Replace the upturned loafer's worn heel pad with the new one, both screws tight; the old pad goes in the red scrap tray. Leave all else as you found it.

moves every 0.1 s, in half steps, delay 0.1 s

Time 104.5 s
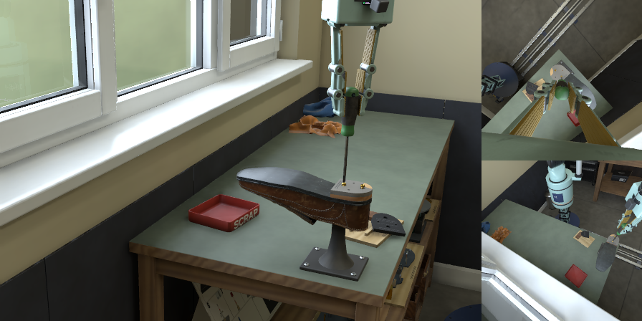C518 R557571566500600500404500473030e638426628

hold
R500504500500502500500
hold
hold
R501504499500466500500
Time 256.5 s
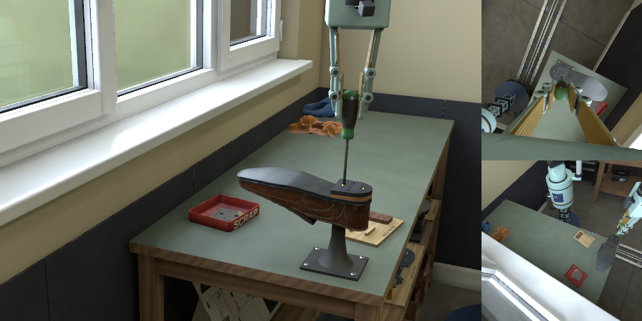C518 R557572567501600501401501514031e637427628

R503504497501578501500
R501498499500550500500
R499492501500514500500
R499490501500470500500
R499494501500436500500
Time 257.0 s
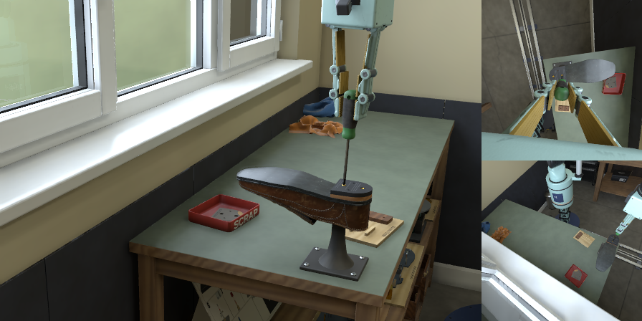C518 R558572567501600501421501561031e637427628

R499500501500420500500
R497500500500418500500
R497500500500420500500
R497500500500420500500
R497500500500420500500
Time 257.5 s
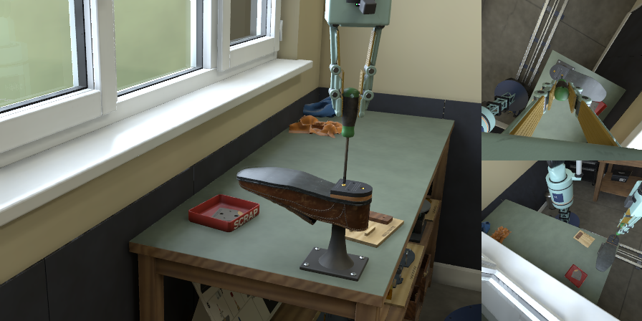C518 R557571567500600502400500497031e638427628

R497498500500418500500
R497498500500418500500
R496500498500418500500
R497500497500420500500
R497500497500420500500
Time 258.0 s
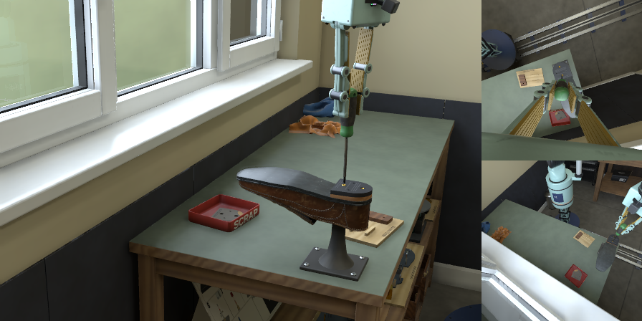C518 R556571567499600502429501429031e638427628

R499500499500418500500
R499500499500418500500
R500500497500420500500
R500498497500420500500
R500498497500418500500
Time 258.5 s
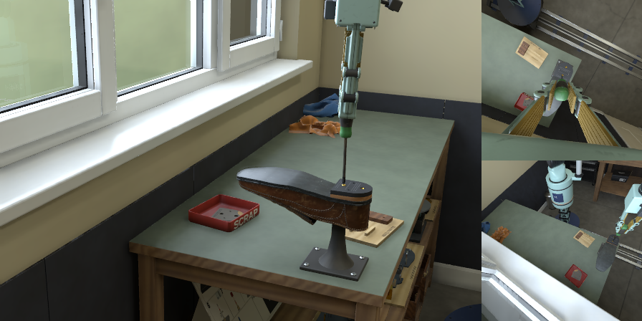C518 R556571566499600501497501400031e638427628

R500500497499418499500
R500500497499420499500
R500500497500420500500
R503500497500418500500
R503500497500418500500
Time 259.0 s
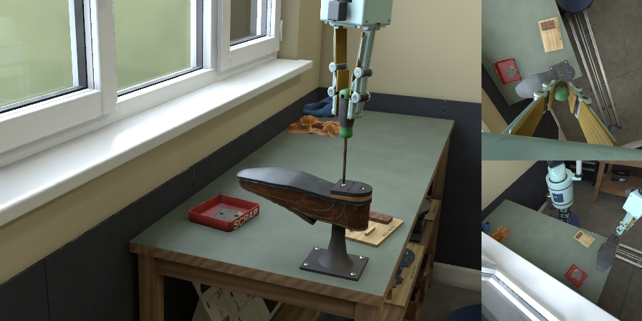C518 R556571566499600499566500425031e638427628

R503500497500418500500
R504498499500418500500
R503500500500420500500
R503500500500420500500
R503500500500418500500
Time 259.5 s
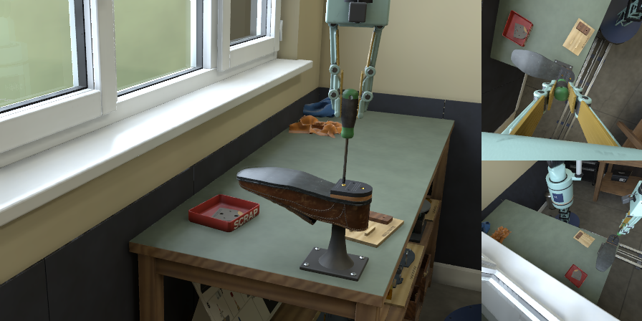C518 R557571565500600499600500491031e638426628

R503498500500418500500
R503498500500420500500
R503500500500420500500
R504500502500418500500
R503500503500424500500
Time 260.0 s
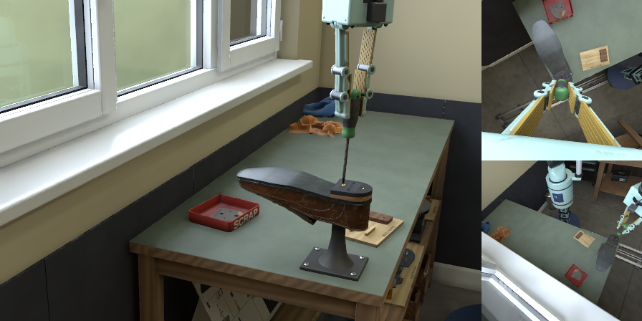C518 R557571565500600499579500562031e638426628

R501500501500452500500
hold
R500500500501498499500
hold
hold
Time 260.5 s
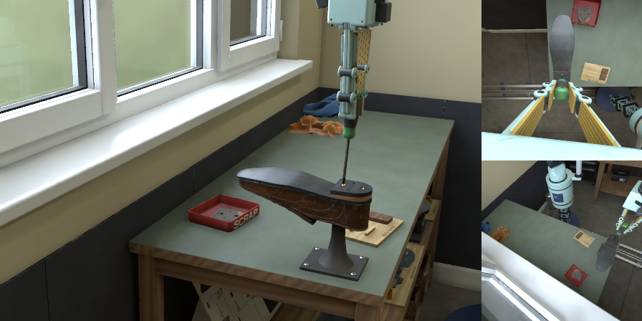C518 R558571566501600499551500586031e638426628

hold
R501500499499498501500
R501506499
R500510500
R500510500
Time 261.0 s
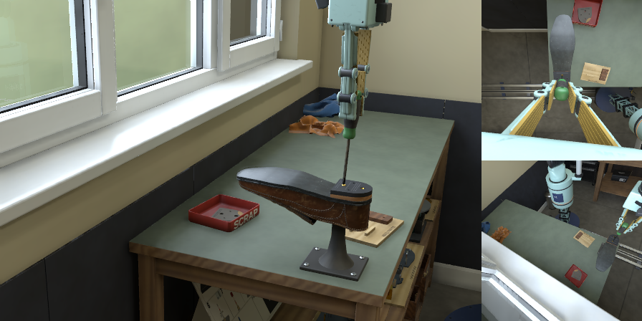C518 R558572565501600499550500586031e638427628

R500506500
hold
hold
R499504499500534500500
R497504497500568500500
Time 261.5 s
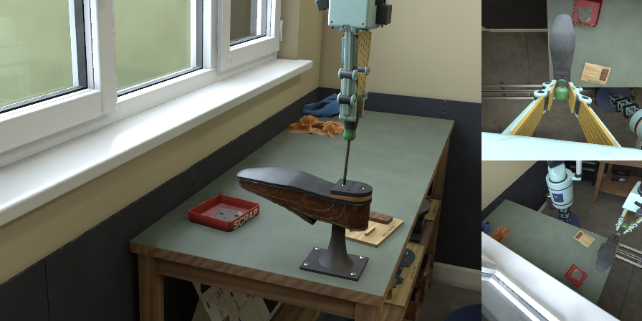C518 R558572565501600499550500586031e638427628

R496504498500582500500
R497504500499582499500
R497504500499582499500
R497504500500584500500
R497504500500582500500
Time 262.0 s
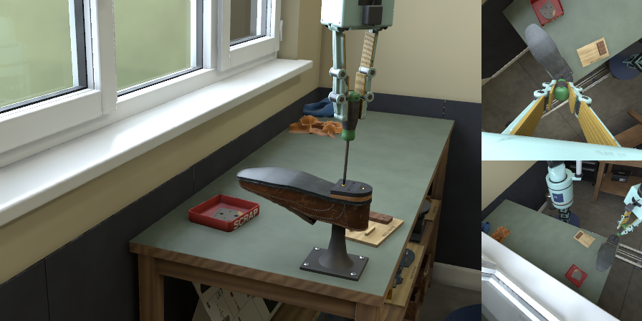C518 R557573565500600499594500534031e637427628

R497504500500582500500
R497504500500584500500
R497504500500584500500
R496504501500582500500
R497504503499582501500
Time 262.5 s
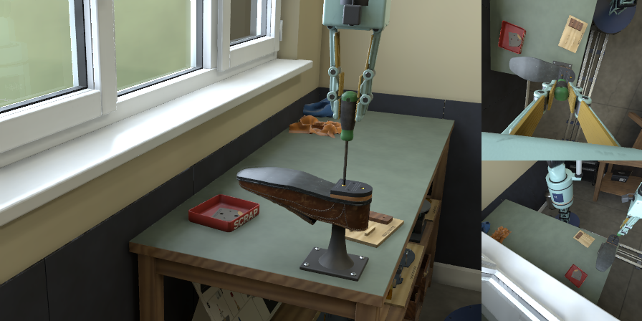C518 R556573565499600499592500460031e637427627

R497504503499582501500
R499504501500582500500
R497504503500584500500
R500504503500584500500
R501504504499582501500
